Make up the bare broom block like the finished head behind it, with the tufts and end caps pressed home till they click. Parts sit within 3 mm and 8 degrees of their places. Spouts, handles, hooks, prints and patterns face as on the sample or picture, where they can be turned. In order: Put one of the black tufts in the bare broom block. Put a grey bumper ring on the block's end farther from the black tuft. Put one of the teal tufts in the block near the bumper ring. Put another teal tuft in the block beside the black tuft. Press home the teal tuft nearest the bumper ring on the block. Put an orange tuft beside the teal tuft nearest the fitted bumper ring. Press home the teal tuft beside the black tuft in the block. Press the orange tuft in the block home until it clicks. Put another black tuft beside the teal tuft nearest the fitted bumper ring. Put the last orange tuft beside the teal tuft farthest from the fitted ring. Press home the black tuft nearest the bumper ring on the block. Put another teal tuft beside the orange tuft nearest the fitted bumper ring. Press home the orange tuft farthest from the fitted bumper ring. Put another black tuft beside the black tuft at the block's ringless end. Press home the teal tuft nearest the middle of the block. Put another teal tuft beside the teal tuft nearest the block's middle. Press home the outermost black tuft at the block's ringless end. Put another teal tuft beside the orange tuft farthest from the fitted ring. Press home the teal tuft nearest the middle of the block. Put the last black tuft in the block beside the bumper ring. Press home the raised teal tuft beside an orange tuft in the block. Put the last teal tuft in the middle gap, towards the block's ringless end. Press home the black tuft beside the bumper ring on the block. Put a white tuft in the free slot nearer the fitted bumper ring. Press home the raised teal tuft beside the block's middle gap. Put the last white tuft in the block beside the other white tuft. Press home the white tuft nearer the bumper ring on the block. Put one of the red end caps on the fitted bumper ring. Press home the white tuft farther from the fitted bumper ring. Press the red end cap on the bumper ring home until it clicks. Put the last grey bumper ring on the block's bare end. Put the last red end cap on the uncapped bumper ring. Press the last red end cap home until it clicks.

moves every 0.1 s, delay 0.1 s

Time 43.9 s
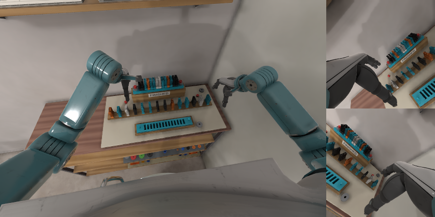C555 R571618353500600500484500599096t515488623i521606624m504606625e612588269 L462604350500600500516500401096t515512623i521394624m504394625e425590276

hold
Rm500498500
Ri498500500m500481499
Ri496500500m500456485
Ri495500500m501445462
Rm502460457
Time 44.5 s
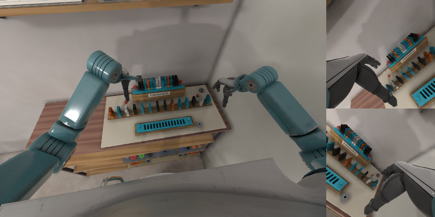C555 R572618353500600500484500599086t515488623i518605624m504572617e612588269 L462604350500600500516500401096t515512623i521394624m504394625e425590276

Ri498500500m502483469
Rm501496487
Rm500499493
Ri500499500
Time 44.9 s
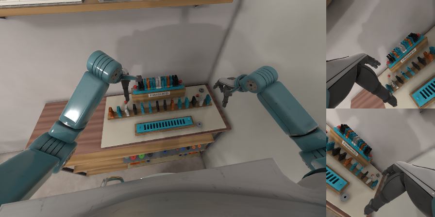C555 R572618353500600500484500599072t515488623i516605624m506544578e612588269 L462604350500600500516500401096t515512623i521394624m504394625e425590276

R495497499t500506501i500494501m500500497 L500500496e496499499
R487492497t500511501i499489501 L501500490e489498498
R475486495t500512501i500486501 L500500483e487500495
R463479492t500513500i500486500 L500499478
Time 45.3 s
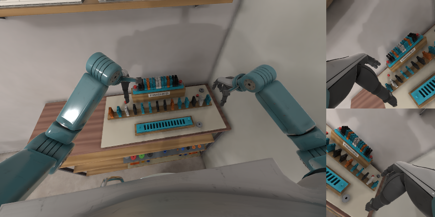C555 R568616352501600500484500599059t515496624i515596625m506544575e611588270 L462603347500600500516500401096t515512623i521394624m504394625e423590276

R458475491t500511500i500494500 L501500475
R459476491t500506500i500495500 L502500475
R467481493t500503500i500496500 L501500479
R478488495t500507500i500490500m500500498 L500500485
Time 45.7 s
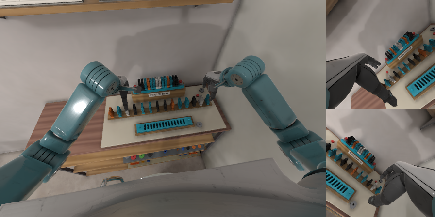C555 R551606349500600501484500599042t515507624i515585625m506544574e603591278 L463603337500600501516501401096t515512623i521394624m504394625e420592271

R489494498t500502500i500498500m500500499 L501499492
R496498499i500503500m500500501 L501500497
Rm500500501
hold
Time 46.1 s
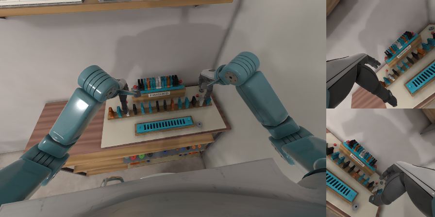C555 R547603348501600500484500599038t515510624i515583625m506544574e599591282 L463603334500600500516500401096t515512623i521394624m504394625e419594269

hold
Re493506498
Re482514495
R500500500e474519493
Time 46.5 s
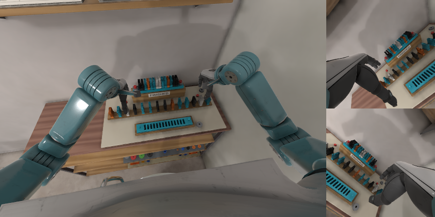C555 R546603348500600500484500599039t515510624i515584625m506544574e598592282 L463603334500600500516500401096t515512623i521394624m504394625e419594269

Re470519493
R500500500500500500500e468517493
Re470514494
hold
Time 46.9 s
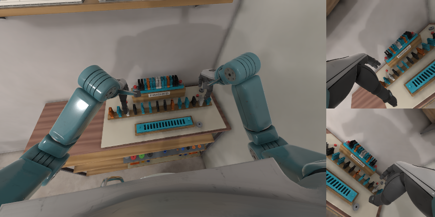C555 R547603348500600500484500599039t515510624i515584625m506544574e585600279 L463603334500600500516500401096t515512623i521394624m504394625e419594269

hold
hold
B501501500
B508508501
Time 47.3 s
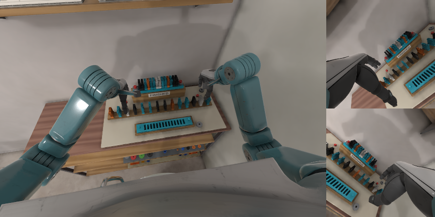C555 R547603348500600500484500599039t515510624i515584625m506544574e581602278 L463603334500600500516500401096t515512623i521394624m504394625e419594269

B518519503
B527528505
B530531506
B526527505
